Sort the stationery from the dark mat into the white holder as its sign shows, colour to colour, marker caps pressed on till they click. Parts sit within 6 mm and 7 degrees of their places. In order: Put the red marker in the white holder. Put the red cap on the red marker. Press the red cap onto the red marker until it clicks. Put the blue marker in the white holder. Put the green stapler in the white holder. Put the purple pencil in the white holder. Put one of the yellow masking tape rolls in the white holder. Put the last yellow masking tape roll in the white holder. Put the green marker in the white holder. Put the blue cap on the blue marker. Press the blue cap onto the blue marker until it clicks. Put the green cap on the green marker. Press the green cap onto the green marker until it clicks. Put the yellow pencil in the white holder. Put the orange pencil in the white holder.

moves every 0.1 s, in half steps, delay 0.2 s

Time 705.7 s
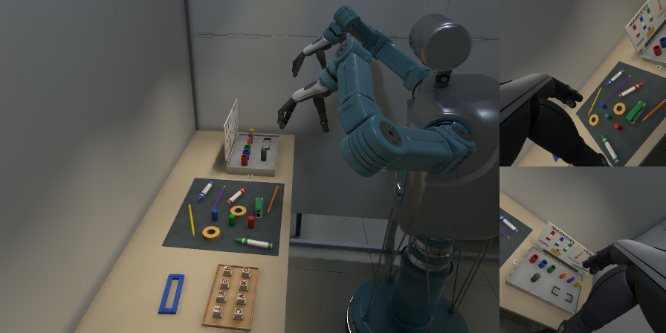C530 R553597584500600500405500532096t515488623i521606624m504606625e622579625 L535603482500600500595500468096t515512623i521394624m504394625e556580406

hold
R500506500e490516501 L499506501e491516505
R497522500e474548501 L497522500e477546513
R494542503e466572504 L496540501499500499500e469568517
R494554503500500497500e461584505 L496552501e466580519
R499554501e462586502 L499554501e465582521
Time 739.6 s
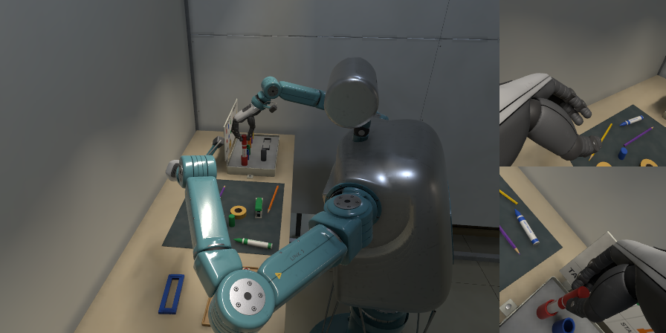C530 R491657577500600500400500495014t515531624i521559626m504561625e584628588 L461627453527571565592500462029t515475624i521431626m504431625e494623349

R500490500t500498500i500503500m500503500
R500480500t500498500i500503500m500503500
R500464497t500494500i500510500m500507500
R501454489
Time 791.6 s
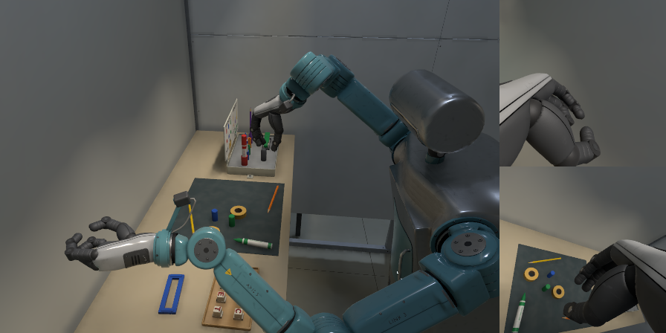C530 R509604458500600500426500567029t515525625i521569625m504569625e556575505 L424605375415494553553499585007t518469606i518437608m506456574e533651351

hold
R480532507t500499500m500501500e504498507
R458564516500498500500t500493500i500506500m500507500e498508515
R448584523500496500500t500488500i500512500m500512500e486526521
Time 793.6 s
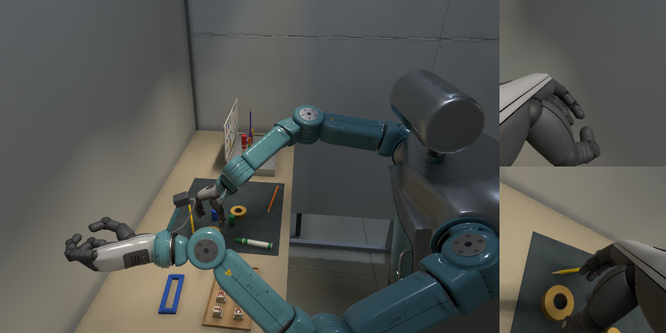C530 R466678474501600500420501560072t515503625i521590626m504590625e540614507 L424605375415494553553498585007t518469606i518437608m506456574e533651351

hold
hold
R500520500
R499542501
R499550501
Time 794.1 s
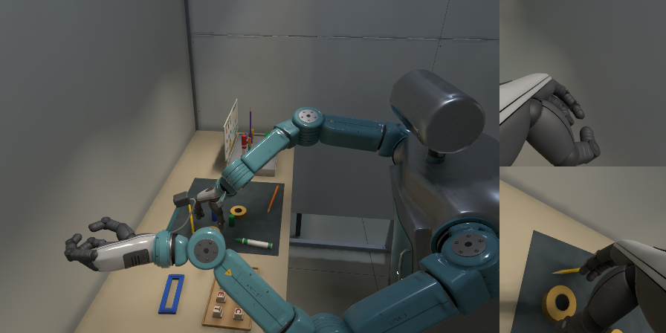C530 R466678474500600500420500560072t515503625i521590626m504590625e540615507 L424605375415494553553498585007t518469606i518437608m506456574e533651351

R500542500
R500532500e499512496
R500526500e499508496
R500514500
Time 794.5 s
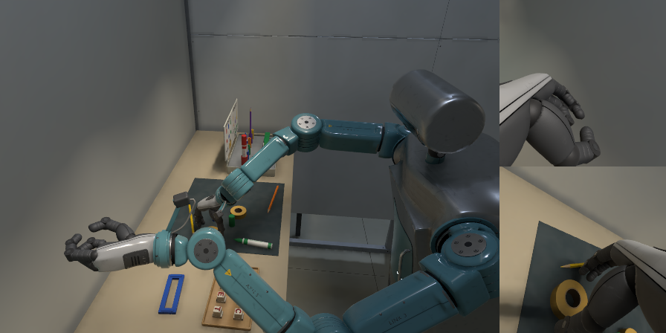C530 R466688474500600500420500560072t515503625i521590626m504590625e540620505 L424605375415494553553498585007t518469606i518437608m506456574e533651351

hold
hold
hold
hold
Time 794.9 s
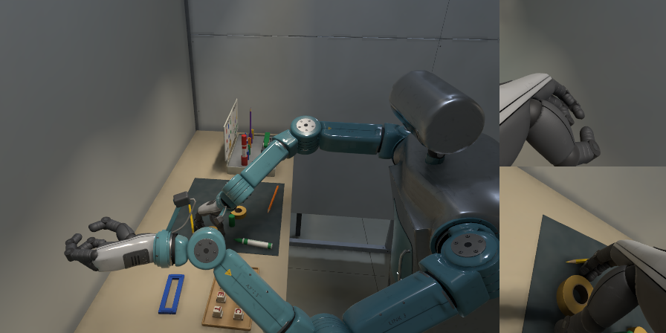C530 R466690474500600500420500560072t515503625i521590626m504590625e540621505 L424605375415494553553499585007t518469606i518437608m506456574e533651351

Rt500504500i500496500m500495500
hold
Ri500496500m500495500
Rt500503500i500496500m500495500
Rt500503500i500496500m500495500
Rt500503500i500495500m500495500
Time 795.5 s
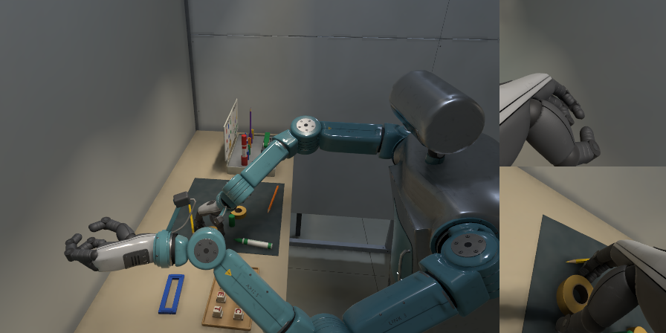C530 R466690474500600500420500560064t515506625i521586626m504585626e540621505 L424605375415494553553498585007t518469606i518437608m506456574e533651351

Rt500503500i500495500m500495500
Rt500503500i500495500m500495500
Rt500504500i500495500m500495500
Rt500504500i500495500m500494500
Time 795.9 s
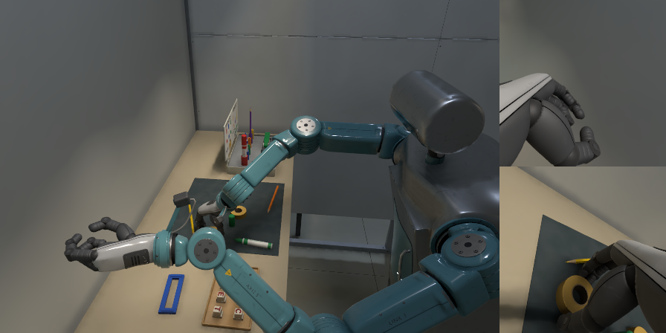C530 R466690474500600500420500560053t515510625i521579626m504578626e540621505 L424605375415494553553498585007t518469606i518437608m506456574e533651351

Rt500499500i500495500m500500499
Rt500504499i500498499m500499499
Rt500511499i500496499m500497499
Rt501518498i500492499m500494499
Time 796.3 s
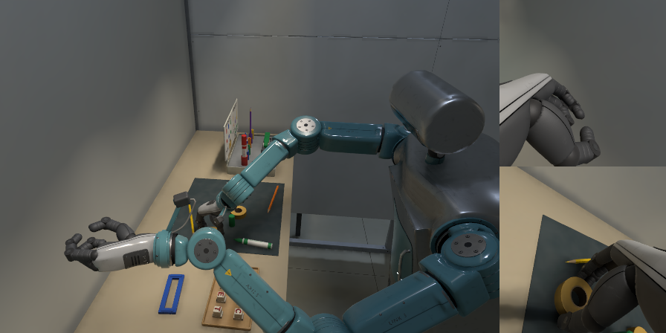C530 R466690474500600500420500560051t515509625i521575626m504576625e540621505 L424605375415494553553498585007t518469606i518437608m506456574e533651351

Ri500491499
Rt501517498i500489498m500492498
hold
Ri499489498
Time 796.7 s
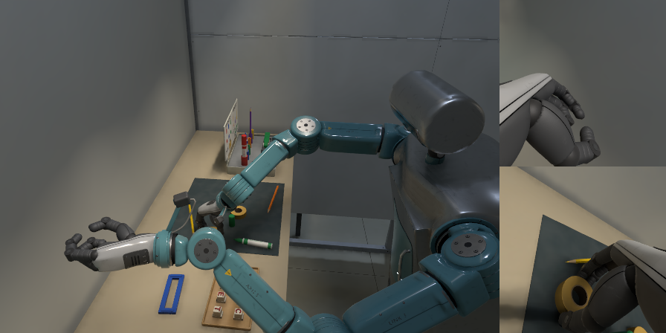C530 R466690474500600500420500560048t515512624i521576625m504576625e540621505 L424605375415494553553498585007t518469606i518437608m506456574e533651351

hold
R500498500
R500486500
R501470501
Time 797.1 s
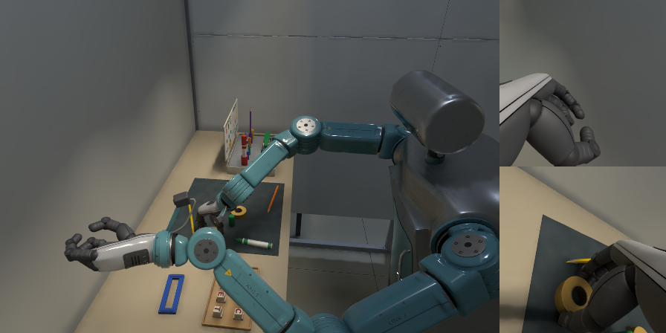C530 R466690474500600500420500560048t515512624i521575625m504575625e540621505 L424605375415494553553498585007t518469606i518437608m506456574e533651351

R511454512500504500500
R527442527500508500500
R546430548500514500500e524446559
R562426566499516499500e536440576
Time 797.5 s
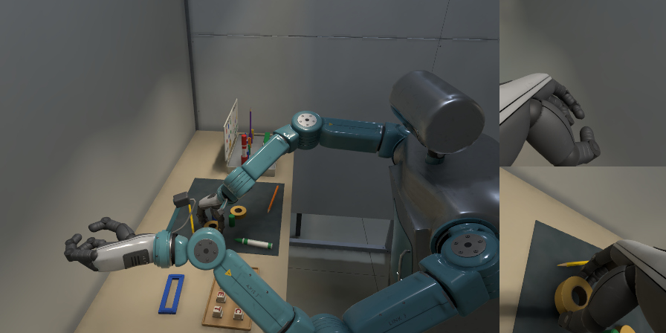C530 R469681477500600500422500563048t515512624i521575625m504575625e541615510 L424605375415494553553498585007t518469606i518437608m506456574e533651351

R570430577499518499500
R572436586499520499500
R570444593500520497500
R569448597501518499500e565468578
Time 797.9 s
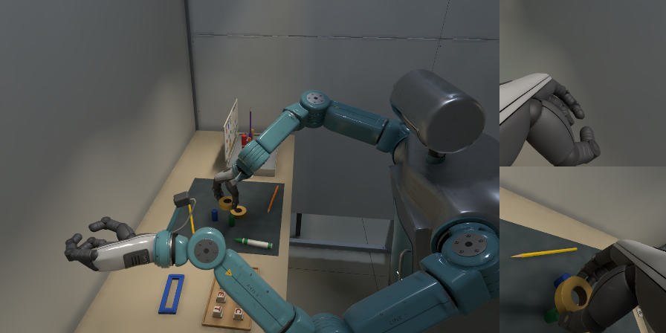C530 R482667492499600499431500572048t515512624i521575625m504575625e550605527 L424605375415494553553498585007t518469606i518437608m506456574e533651351

R565454603501518499500e570476574
R562460608500518497500e574490573
R559468614500520497500e576500569
R555476615500520497500e579504561
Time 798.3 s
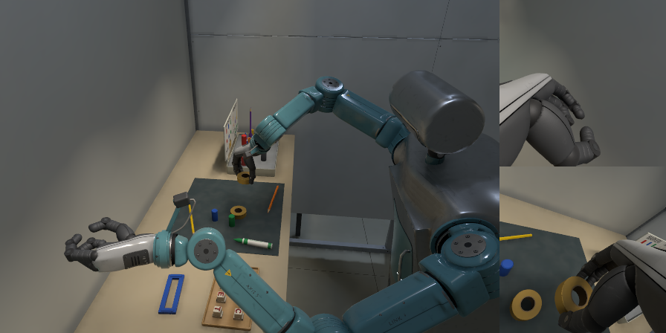C530 R496656514499600500441500580048t515512624i521575625m504575625e564600544 L424605375415494553553499585007t518469606i518437608m506456574e533651350

R549482617501518499500e577506552
R543490620500518500500
R537498622500518500500
R533508626500520497500
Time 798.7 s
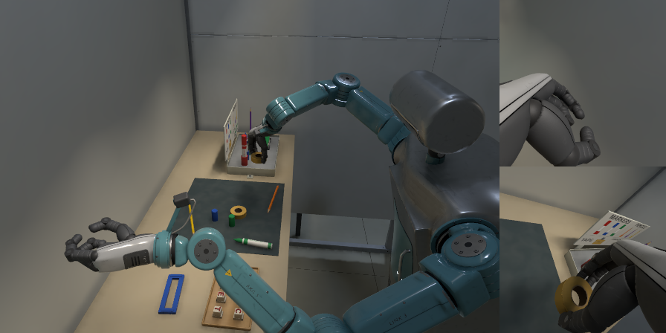C530 R506652539500600499452500588048t515512624i521575625m504575625e581602556 L424605375415494553553498585007t518469606i518437608m506456574e533651350

R525518626501520499500
R518526624500518500500e537520515
R509536621500518500500
R501544615501518501500
